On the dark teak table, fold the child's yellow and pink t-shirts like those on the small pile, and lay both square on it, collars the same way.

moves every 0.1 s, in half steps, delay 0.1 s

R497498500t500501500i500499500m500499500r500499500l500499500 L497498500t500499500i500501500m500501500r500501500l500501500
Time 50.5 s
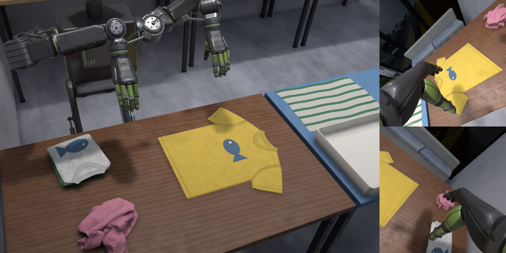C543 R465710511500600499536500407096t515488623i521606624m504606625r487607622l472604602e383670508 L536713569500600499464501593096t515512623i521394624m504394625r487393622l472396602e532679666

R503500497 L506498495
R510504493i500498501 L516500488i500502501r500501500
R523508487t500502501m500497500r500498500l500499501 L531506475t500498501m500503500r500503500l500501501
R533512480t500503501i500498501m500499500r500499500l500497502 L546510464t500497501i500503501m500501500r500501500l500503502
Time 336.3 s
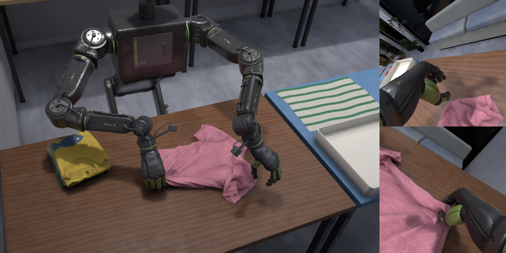C543 R492781478512599509527505404001t516542622i521558625m504557624r487554621l473556609e403730512 L580764470502600499414502552035t515478624i521428625m504428625r488427622l472426610e571701559

L447526478499526501500
L453532484500524503500
L459540488501522501500
L466544490501518501500
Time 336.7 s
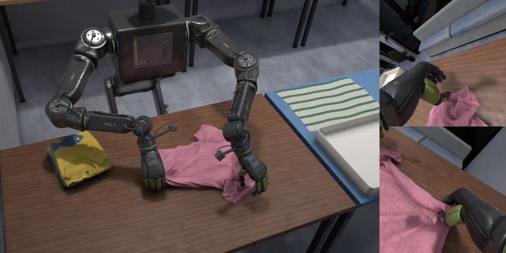C543 R492781478512599509527505404001t516542622i521558625m504557624r487554621l473556609e403730512 L568772465501600500427501569035t515478624i521428625m504428625r488428622l472426610e567707556

L476540492501512501500
L485528495499508501500e486514494
L493520501
L497514503
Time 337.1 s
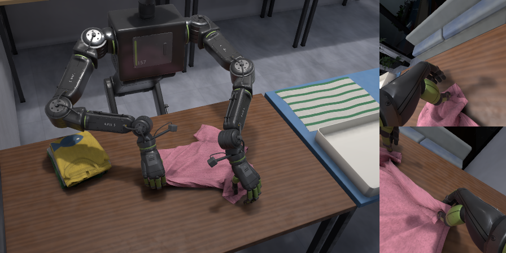C543 R492781478512599509527505404001t516542622i521558625m504557624r487554621l473556609e403730512 L564779463500600500432500573035t515478624i521428625m504428625r488428622l472426610e564710555

L500512503
L501508501500500500500
L500504503
hold
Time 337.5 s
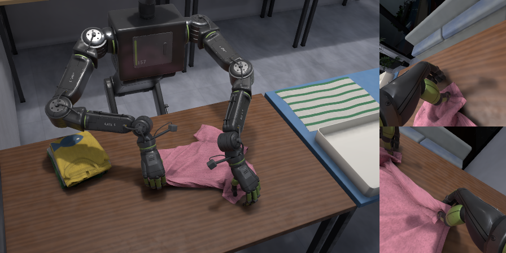C543 R492781478512599509527505404001t516542622i521558625m504557624r487554621l473556609e403730512 L564782464500600500432500574035t515479624i521428625m504428625r488428622l472426610e563712555

hold
hold
L500500503
L500502503t500499500
hold
L500504503
hold
Lt501500500
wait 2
L498502504t501497500i500501500r500505500l500506500
L497502506t501493499i500504499m500501500
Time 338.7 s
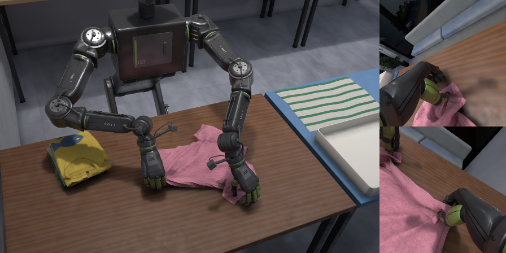C543 R492781478512599509527505404001t516542622i521558625m504557624r487554621l473556609e403730512 L564782464500600500432500573035t515478624i521428625m504428625r488428622l472426610e563712555

L495502507t500496500i500505500m500505500l500504499
L495500507t500496500r500504500l501503499
L498500507i500503500m500505500
L498502507t500497500i500505500m500505500r500504500l500504500
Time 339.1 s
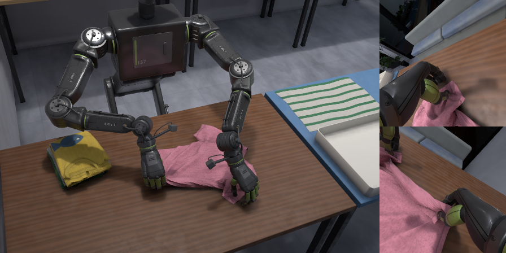C543 R492781478512599509527505404001t516542622i521558625m504557624r487554621l473556609e403730512 L563782464500600500432500573025t514473624i521433625m504432625r488434622l472432609e564712555

L497500508m500505500r500503500
L495500507t500498500i500504500m500505500r500505500l500504500
L495502507t500498501i500504500m500505500l500503500
L497500508t500498501i500504500m500505500r500505500l500505500
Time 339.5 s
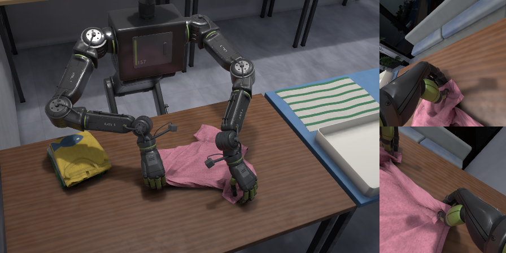C543 R492781478512599509527505404001t516542622i521558625m504557624r487554621l473556609e403730512 L563782465500600500432500573017t515469623i521437625m504438625r488438622l472436609e565711555

L498500507t501499501i500504500m500504500
L497502506t500498501i500504500
Lt500501500i499500500m500501500r500503500l500503500
Lt501497499i500502499m500502499r500505500l500505500
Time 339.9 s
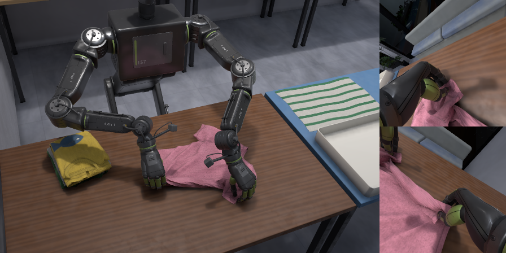C543 R492781478512599509527505404001t516542622i521558625m504557624r487554621l473556609e403730512 L562782466500600500432500573007t515465624i521442625m504443625r488443622l472440609e565711556

Lt501492498i500505499m500503499r500505500l500506500
Lt501490497i500506498m500504499
hold
Lt501494498i500503499r500502500
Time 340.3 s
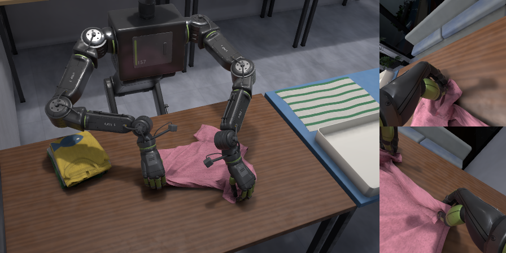C543 R492781478512599509527505404001t516542622i521558625m504557624r487554621l473556609e403730512 L562782466500600500432500573000t515459622i521446624m504446625r488448622l472447609e565711556

hold
hold
Li499504499l500501500
Lm500502499
hold
Li500503499
hold
hold
L500498503
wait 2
L501490501m500502500
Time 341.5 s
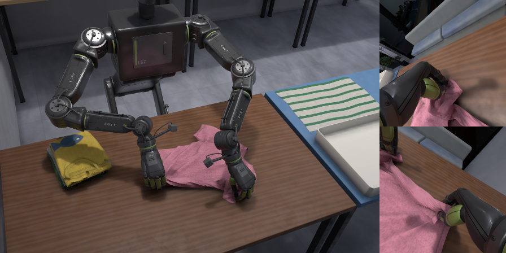C543 R492781478512599509527505404001t516542622i521558625m504557624r487554621l473556609e403730512 L562782466500600500432500573000t516457622i521448624m504446624r488449622l472448609e565711556

L503482500
L503476500r500501500
L500478500t501496499
L500486500m500501499l501501500
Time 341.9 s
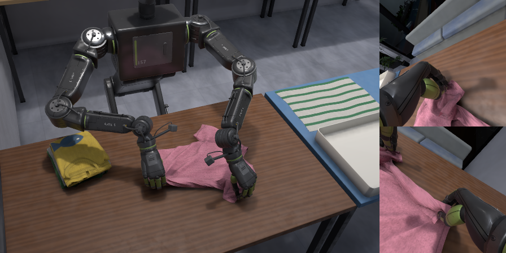C543 R492781478512599509527505404001t516542622i521558625m504557624r487554621l473556609e403730512 L562779466500600500432500573000t515457622i521447625m504448624r488450622l472448609e566709556

Li500504499
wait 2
Lt501496499m500501500r500501500
hold
Lt500502502i500504500m500502501r500503500l500502500
Lt500508502i500496500m500494501r500492500l500494500
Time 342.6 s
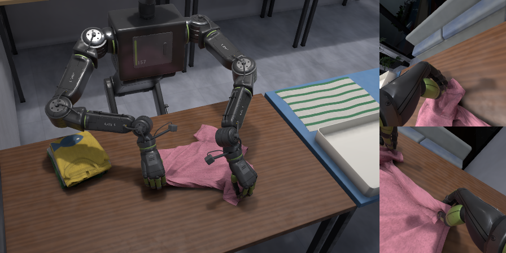C543 R492781478512599509527505404001t516542622i521558625m504557624r487554621l473556609e403730512 L562778466500600500432500573000t515457623i521447625m504449624r488452622l473449609e566709556

L500498503499500499500r500493499
L500496503497500497500t500508501i500492500m500491501r500491500l499491500
L501496504r500492500l500493500
Lm500497500l500494500
